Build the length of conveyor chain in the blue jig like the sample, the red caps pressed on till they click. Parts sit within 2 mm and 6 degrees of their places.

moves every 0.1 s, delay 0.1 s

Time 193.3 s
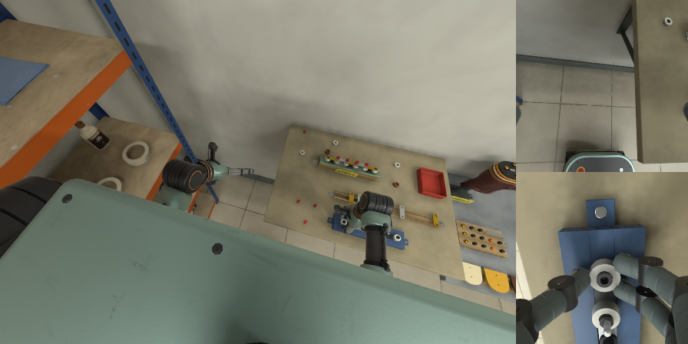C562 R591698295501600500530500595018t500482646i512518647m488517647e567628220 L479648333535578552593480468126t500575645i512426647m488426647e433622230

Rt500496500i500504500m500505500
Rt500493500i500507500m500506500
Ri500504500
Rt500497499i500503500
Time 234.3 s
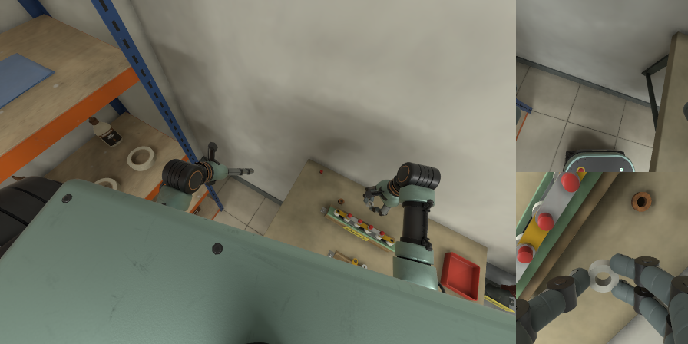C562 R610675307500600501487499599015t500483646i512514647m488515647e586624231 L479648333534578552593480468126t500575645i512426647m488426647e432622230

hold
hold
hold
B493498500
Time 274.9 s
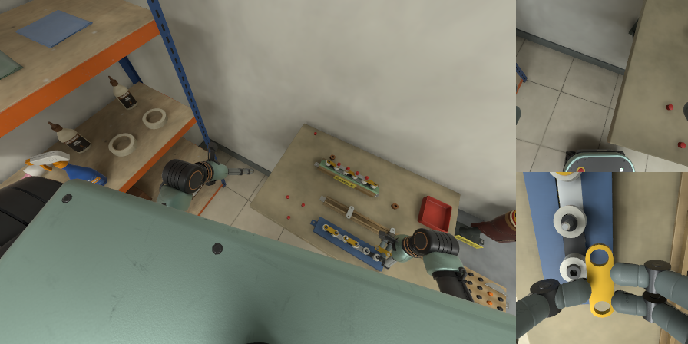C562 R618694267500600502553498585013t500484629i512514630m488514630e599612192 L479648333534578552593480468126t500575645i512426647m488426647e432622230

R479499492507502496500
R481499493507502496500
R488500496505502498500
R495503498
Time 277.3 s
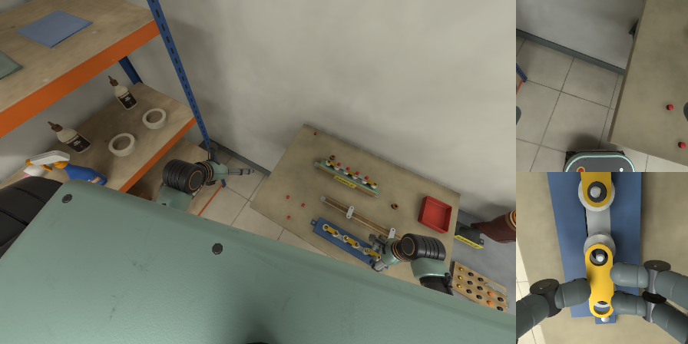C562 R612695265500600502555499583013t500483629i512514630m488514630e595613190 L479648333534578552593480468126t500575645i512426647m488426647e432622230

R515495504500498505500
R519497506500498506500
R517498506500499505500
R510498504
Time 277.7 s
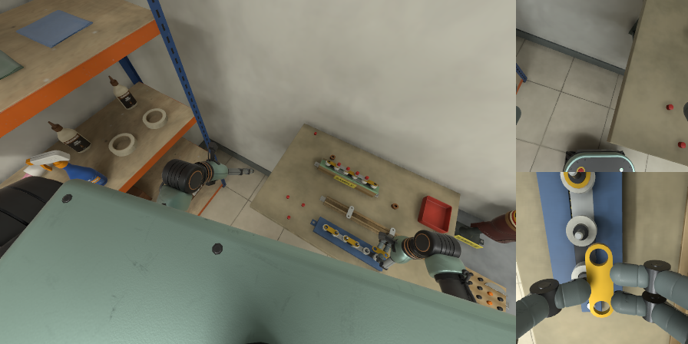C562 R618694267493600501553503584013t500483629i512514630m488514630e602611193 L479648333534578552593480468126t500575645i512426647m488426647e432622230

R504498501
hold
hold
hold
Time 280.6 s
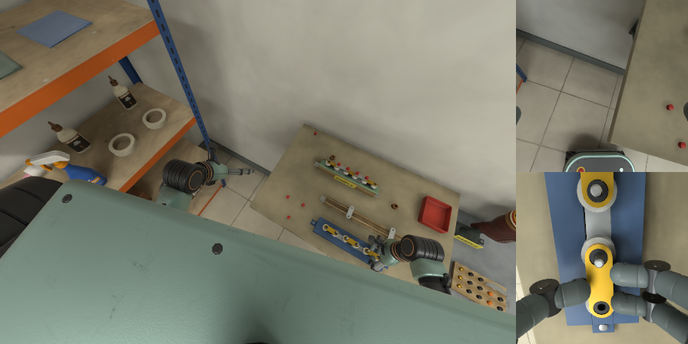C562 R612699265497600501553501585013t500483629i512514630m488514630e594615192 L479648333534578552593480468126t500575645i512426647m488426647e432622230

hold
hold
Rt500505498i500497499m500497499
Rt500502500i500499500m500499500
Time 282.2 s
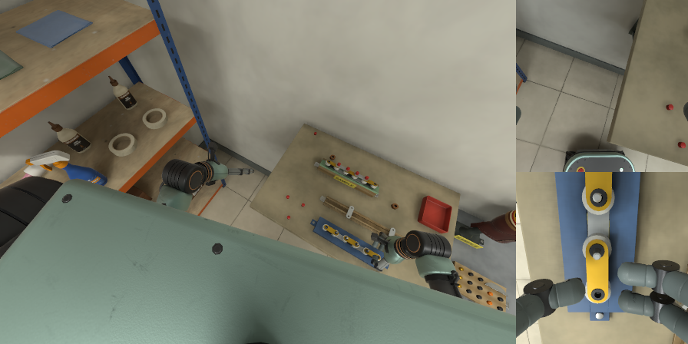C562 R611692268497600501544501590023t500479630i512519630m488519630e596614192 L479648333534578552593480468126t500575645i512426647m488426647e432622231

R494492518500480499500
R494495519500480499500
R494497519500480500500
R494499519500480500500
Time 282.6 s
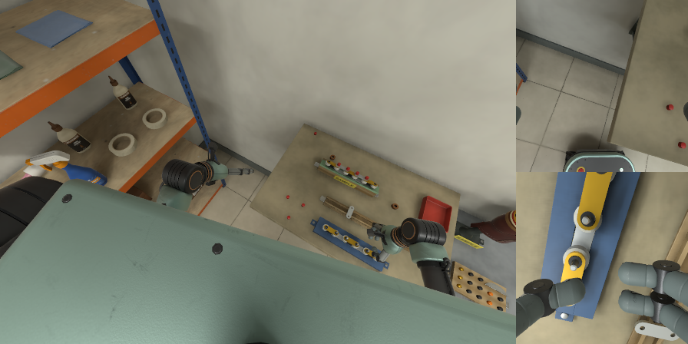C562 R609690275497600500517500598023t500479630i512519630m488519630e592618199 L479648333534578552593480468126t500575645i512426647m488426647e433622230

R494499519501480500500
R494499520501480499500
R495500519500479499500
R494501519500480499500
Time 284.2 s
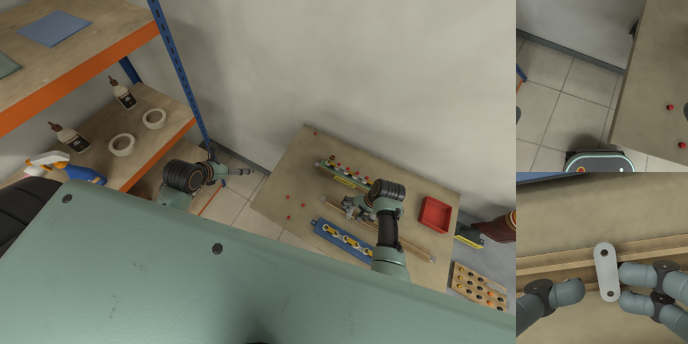C562 R602697306500600500418500557023t500479630i512519630m488519630e576627232 L479648333534578552593480469126t500575645i512426647m488426647e433622230

hold
hold
hold
hold
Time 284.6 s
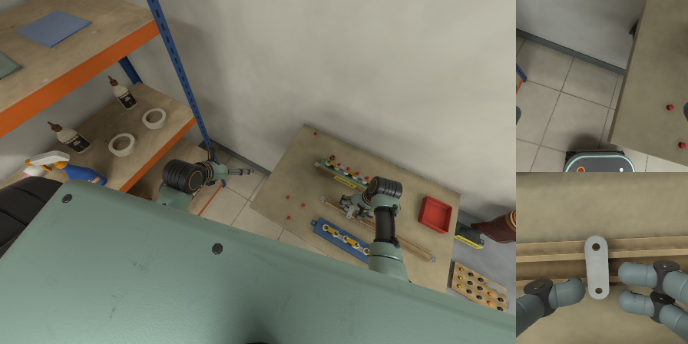C562 R601698307500600500416500554023t500479630i512519630m488519630e575627233 L479648333534578552593480468126t500575645i512426647m488426647e432622230

hold
hold
R501499499
hold
hold
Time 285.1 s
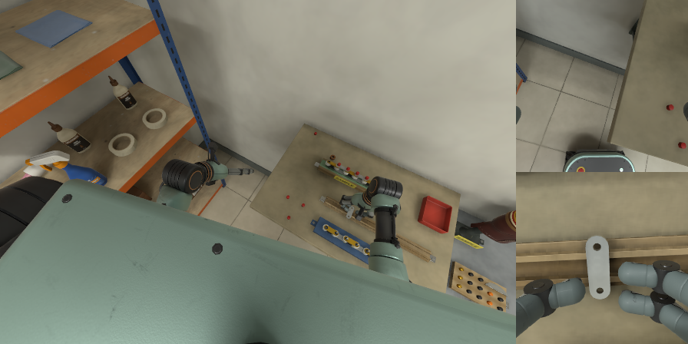C562 R602698307500600500416500554023t500479630i512519630m488519630e576627233 L479648333534578552593480468126t500575645i512426647m488426647e433622230

hold
R500506499
R500513498
R499515498
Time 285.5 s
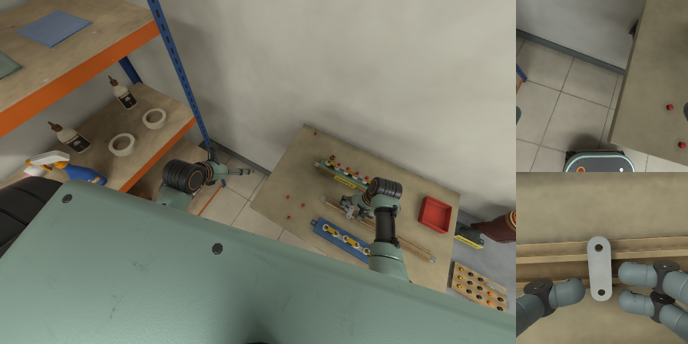C562 R602700307500600500416500554023t500479630i512519630m488519630e576627233 L479648333534578552593480468126t500575645i512426647m488426647e433622230

R499513499
R500507499501499499500
hold
hold
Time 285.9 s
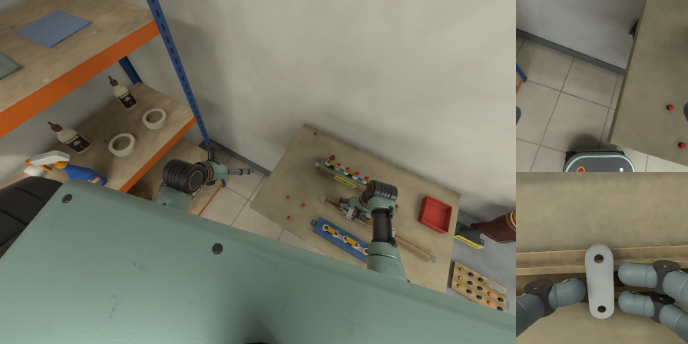C562 R602704306500600500415500553023t500479630i512519630m488519630e575627234 L479648333534578552593480468126t500575645i512426647m488426647e433622230

R499499499t500505499i500496500m500496500
Ri500495500m500495500
Rt500505500
Rt500503500i500495500m500495500
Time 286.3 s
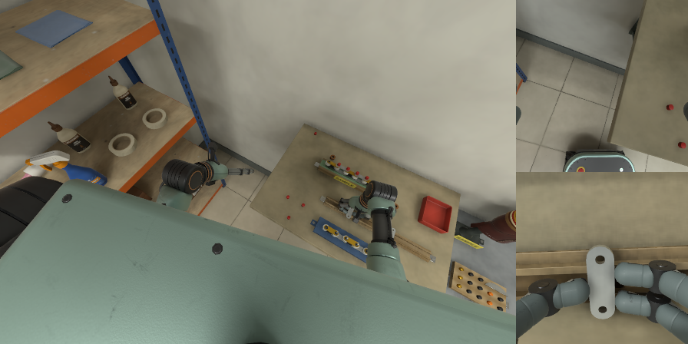C562 R602704306500600500415500553015t500484629i512516630m488516630e575627234 L479648333534578552593480468126t500575645i512426647m488426647e433622230

Rt500498500i500499500m500499500
Rt500500498i500499499m500499499
Rt500502498i500499499m500499499
Rt500504498i500498499m500498499
Rt500503499
hold
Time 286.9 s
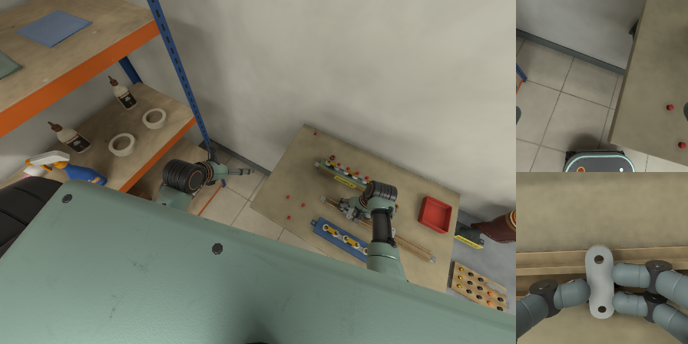C562 R602704307500600500415500553013t500484629i512514630m488514630e575627234 L479648333534578552593480468126t500575645i512426647m488426647e433622230

hold
R500497499
R500494499500502500500
R498491496500508500500
R497490491500515500500t500503499i500497499m500497499
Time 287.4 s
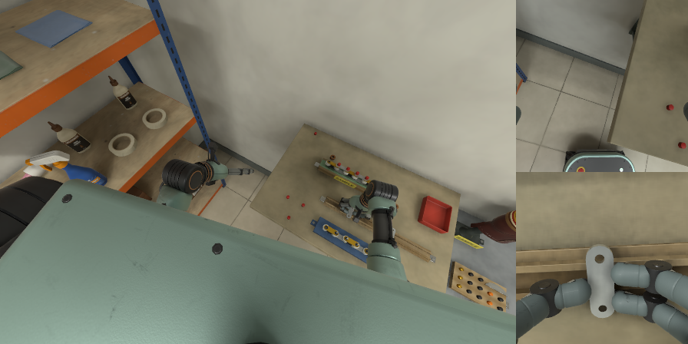C562 R601702306500600500418500557013t500484629i512514630m488514630e575627233 L479648333534578552593480468126t500575645i512426647m488426647e432622230

R496489489500519500500t500504499m500496499
R497489489500520500500t500505498i500496498
R497489490500521500500m500495498
R497490490500520500500t500506497i500495498
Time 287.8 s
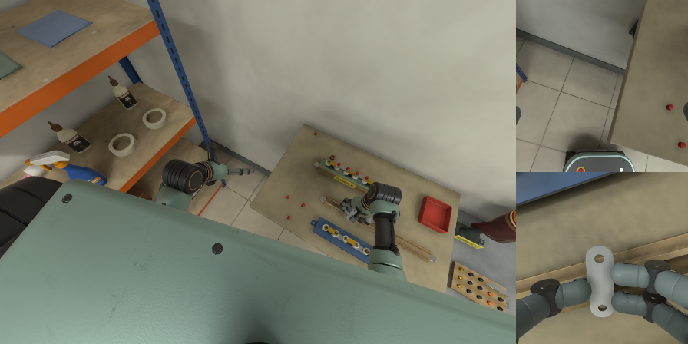C562 R600698302500600500437500578013t500484629i512514630m488514631e574627228 L479648333535578552593480468126t500575645i512426647m488426647e433622230

R496490490500520500500
R496490489500520500500
R496490489500520500500
R496490489500520500500
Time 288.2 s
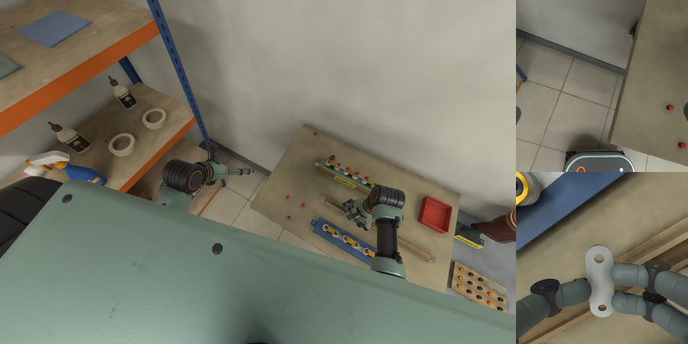C562 R599694298501600500461500592013t500484630i512514630m488514631e574628223 L479648333534578552593480468126t500575645i512426647m488426647e433622230

R496490489500520500500
R496491489500520500500
R496492489500520500500
R496493488500520500500
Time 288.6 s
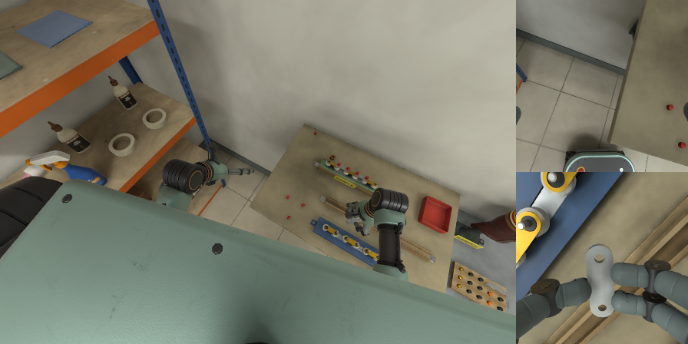C562 R597691294501600500489500599013t500484630i512514630m488514631e573628218 L479648333534578552593480468126t500575645i512426647m488426647e433622230

R496496487500520500500
R496498487500520500500
R495500487500520500500
R495501487500520500500
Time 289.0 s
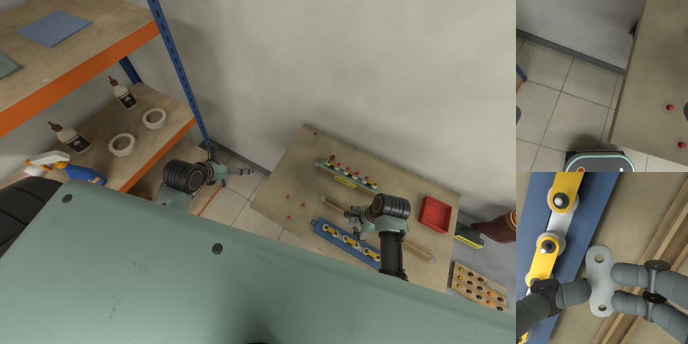C562 R596690290501600500514500599013t500484630i512514630m488514631e573627214 L479648333534578552593480468126t500575645i512426647m488426647e433622230

R495504487500520500500
R496505488500520500500
R496506488500519500500
R496505489500518500500
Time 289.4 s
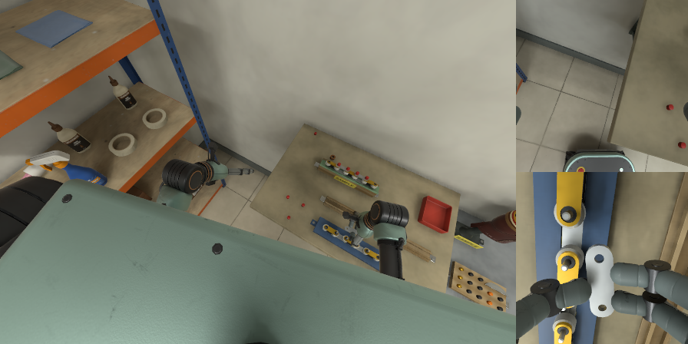C562 R594692284501600500544500590013t500484630i512514630m488514631e572627208 L479648333534578552593480468126t500575645i512426647m488426647e433622230

R497504492500512500500
hold
hold
hold
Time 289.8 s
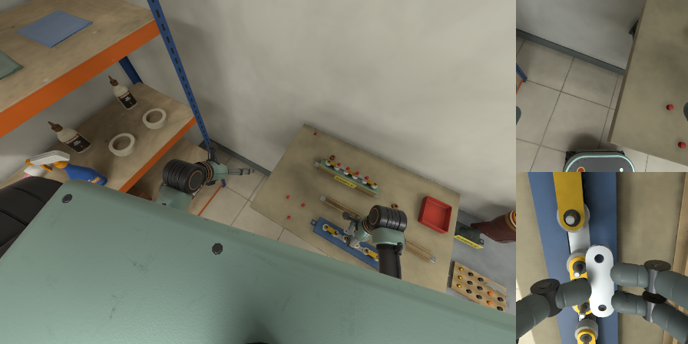C562 R593693283501600500554500584013t500484630i512514630m488514631e571626207 L479648333534578552593480468126t500575645i512426647m488426647e433622230

R492499499
R484499498
R480499497500499500500
R481499498499499500500
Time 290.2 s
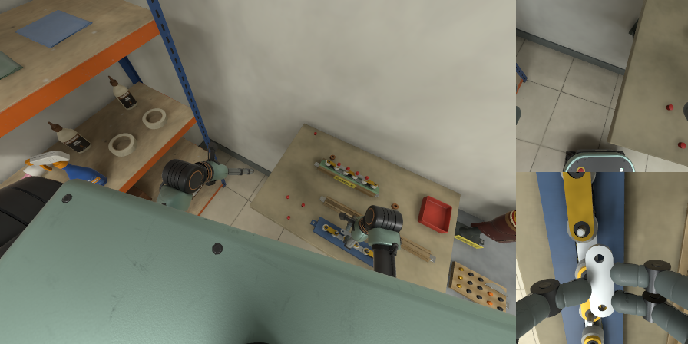C562 R589693282500600499554500584013t500484630i512514630m488514631e568627207 L479648333534578552593480468126t500575645i512426647m488426647e432622230

R488500499
R496503499
R500505499
R501505499
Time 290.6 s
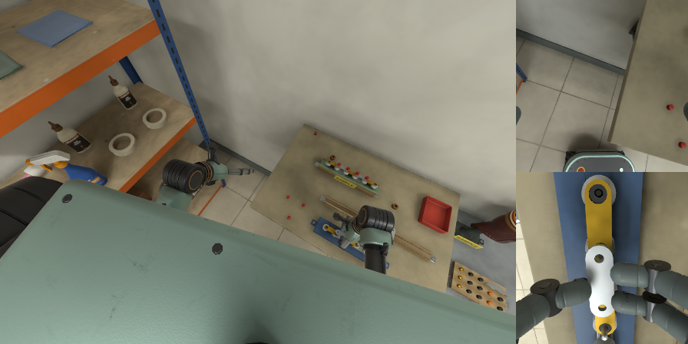C562 R585695282500600498553501585013t500484630i512514630m488514631e562627207 L480648333535578552593480468126t500575645i512426647m488426647e433622230

R500505500
R500506499
R499506499
R500504500
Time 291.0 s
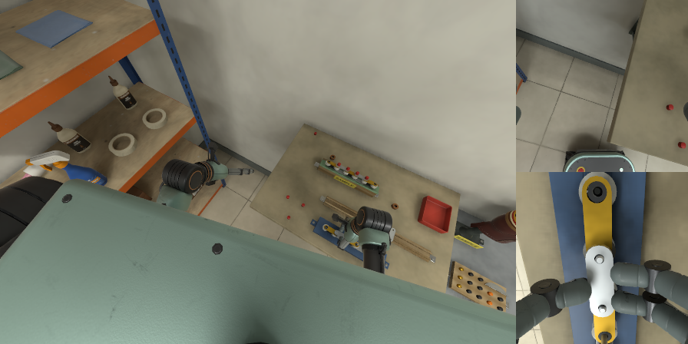C562 R585697282500600498553501585013t500484630i512514630m488514631e562627207 L479648333535578552593480468126t500575645i512426647m488426647e433622230

hold
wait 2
Rt500503498i500498499m500498499
Rt500500499i500499500m500499500
Rt500498500i500502500m500502500
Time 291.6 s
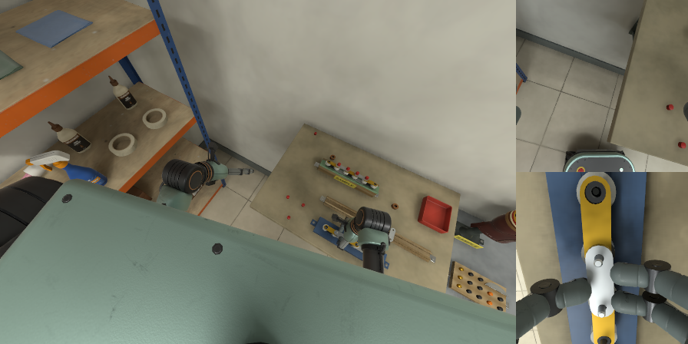C562 R585698282500600499553501585013t500484630i512514630m488514631e562627208 L479648333534578552593480468126t500575645i512426647m488426647e433622230

Rt500497500i500503500m500503500
Rt500496500i500505500m500505500
hold
hold
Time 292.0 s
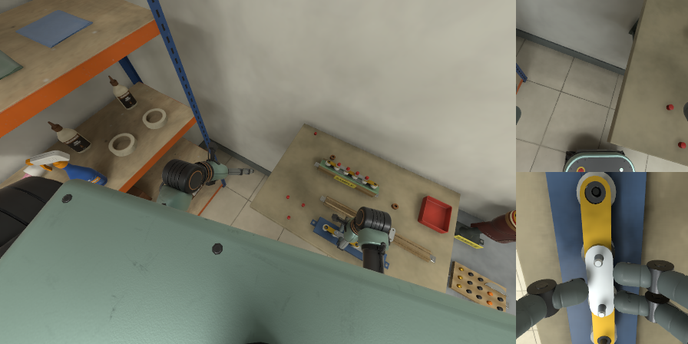C562 R586698282500600499553501585019t500481629i512517631m488517631e562627208 L479648333535578552593480468126t500575645i512426647m488426647e433622230

hold
R499495499
R499487499
R504482499500496500500m500501500
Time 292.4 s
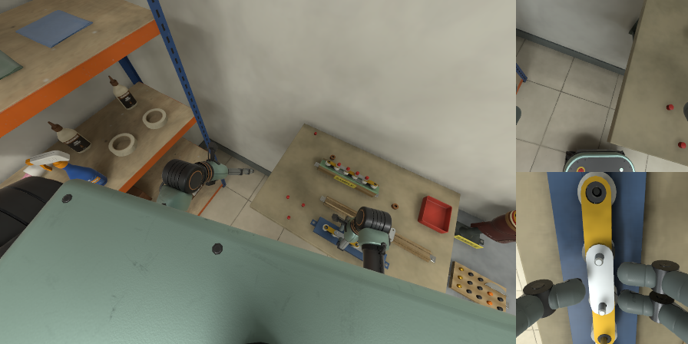C562 R585696282500600499553501585022t500480629i512519631m488519631e562627207 L479648333534578552593480468126t500575645i512426647m488426647e433622230

R513483500500488500500
R520488500501482501500
R523492500500480501500
R525495501500480500500
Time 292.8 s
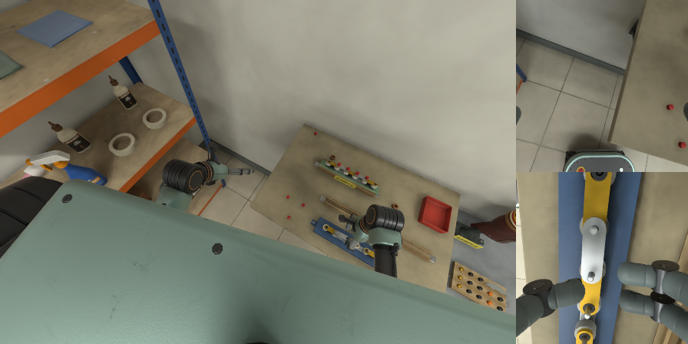C562 R591691282500600499537501593023t500479629i512519631m488520631e568627206 L480648333535578552593480468126t500575645i512426647m488426647e433622230

R525498501500480500500
R525499500500480500500
R524499500500480500500
R524499500501480500500
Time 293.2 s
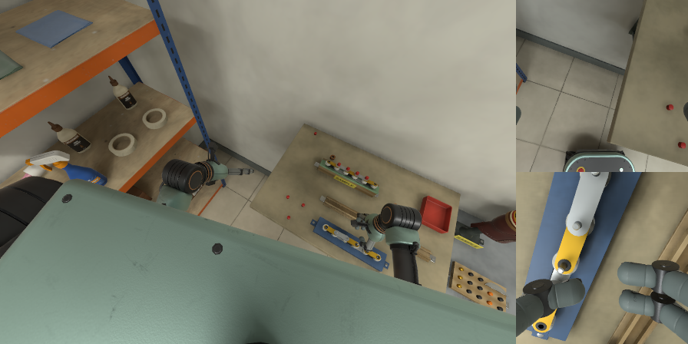C562 R602690282500600499506501600023t500479629i512519631m488520631e581624207 L479648333535578552593480468126t500575645i512426647m488426647e432622230

R524499500501480500500
R524500500500480500500
R524500500500480500500
R524502500500480500500
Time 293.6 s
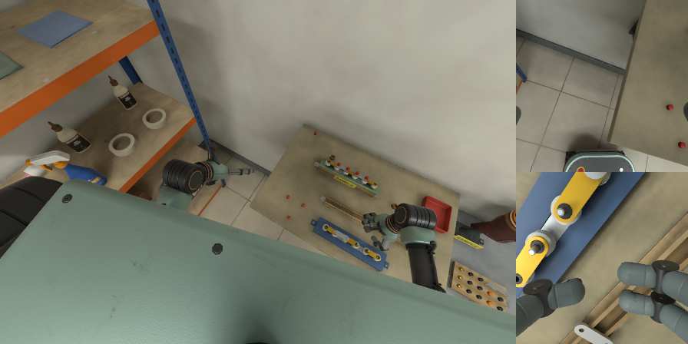C562 R612690283500600499477501597023t500479629i512519631m488520631e590621207 L479648333534578552593480468126t500575645i512426647m488426647e432622230

R524504500500480500500
R523505501500480500500
R523506500501480500500
R523506500501480500500
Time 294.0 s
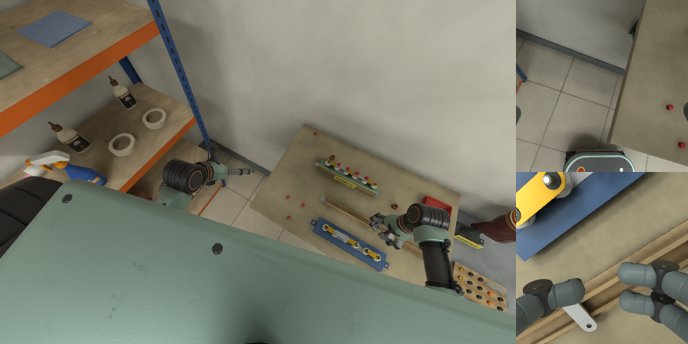C562 R622693283500600500450500587023t500479629i512519631m488520631e596619209 L479648333534578552593480468126t500575645i512426647m488426647e432622230

R523506500500480500500
R523506500500480500500
R523507500500480500500
R522507500501481499500
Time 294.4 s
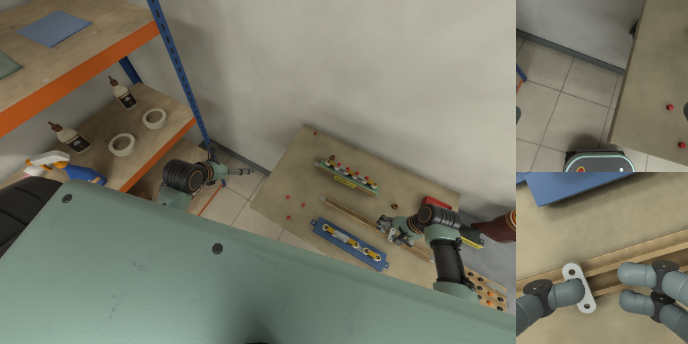C562 R632696283499600500428500570023t500479629i512519631m488520631e601617213 L479648333534578552593480468126t500575645i512426647m488426647e432622230

R522506501501481499500
R516504500500485500500
hold
R501499499
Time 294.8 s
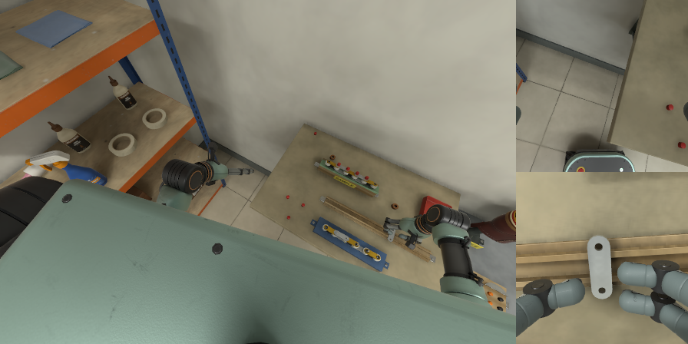C562 R639698283499600500416500554023t500479629i512519631m488520631e603616216 L479648333534578552593480468126t500575645i512426647m488426647e432622230

hold
hold
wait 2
R498499500
hold
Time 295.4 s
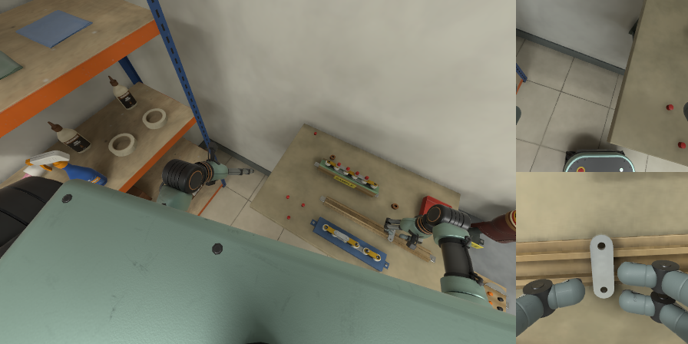C562 R639698283499600500416500554023t500479629i512519631m488520631e603616216 L479648333534578552593480468126t500575645i512426647m488426647e432622230

hold
hold
R498506499
R497514499501499499500
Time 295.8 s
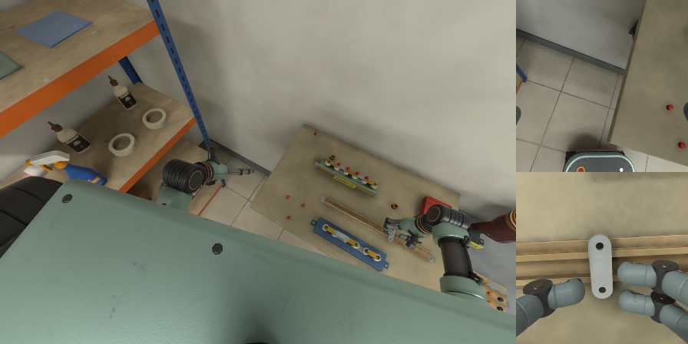C562 R639699283500600500416500554023t500479629i512519631m488520631e602616217 L479648333534578552593480468126t500575645i512426647m488426647e432622230

R497515499
R498512499
R499506499
hold
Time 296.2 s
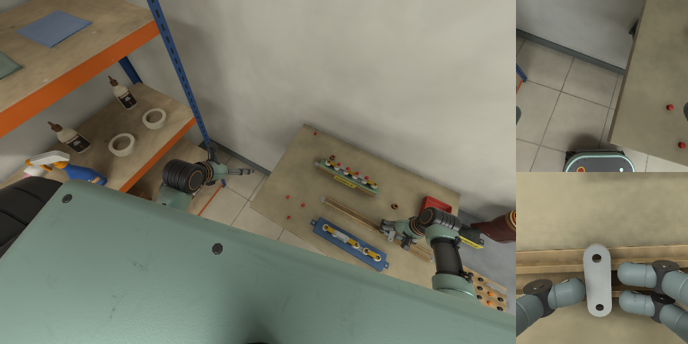C562 R638704283500600500415500553023t500479629i512519630m488519631e600618218 L479648333534578552593480468126t500575645i512426647m488426647e432622230

Ri500501500
Rt500505500i500495500m500495500
hold
Rm500495500
Rt500503500i500495500m500495500
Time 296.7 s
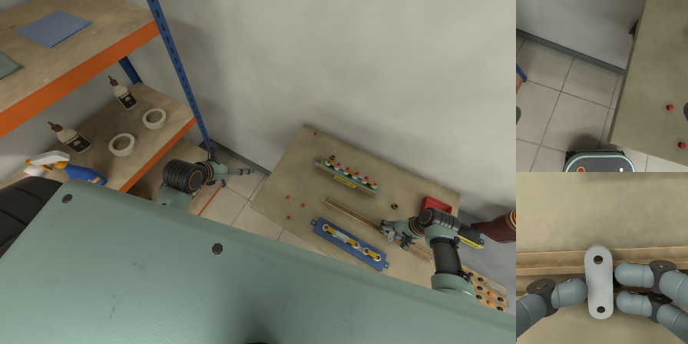C562 R638704283500600500415500553016t500483629i512516630m488516631e600618218 L479648333534578552593480468126t500575645i512426647m488426647e432622230

Rt500499500i500499500m500499500
Rt500501499i500498499m500499499
R500500499t500502498m500498498
Rt500504499i500497499m500497499
Rt500503499
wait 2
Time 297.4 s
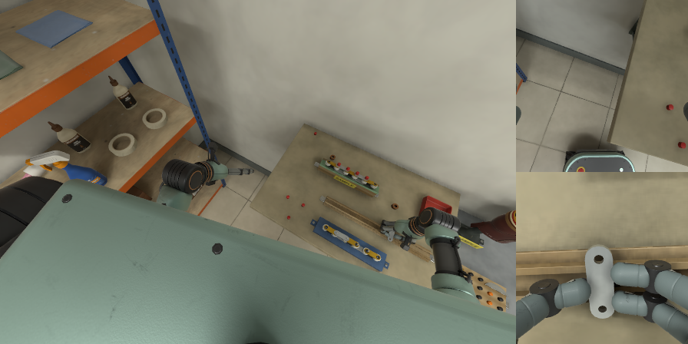C562 R638704283500600500415500553013t500483629i512514631m488514631e601618218 L479648333534578552593480468126t500575645i512426647m488426647e433622230

R500497499
R499494499500502500500
R495491497500508500500
R490490496500515500500t500504498i500496498m500497498
R488490494500519500500
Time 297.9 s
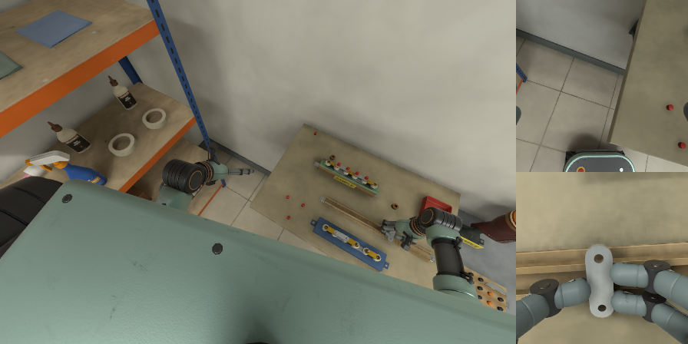C562 R637702282500600500420500559013t500483629i512514631m488514631e600617215 L479648333534578552593480468126t500575645i512426647m488426647e432622230

R487489494500520500500t500505497m500496498
R487489494500521500500t500506497i500495498
R488490494500521500500
R488490495500521500500
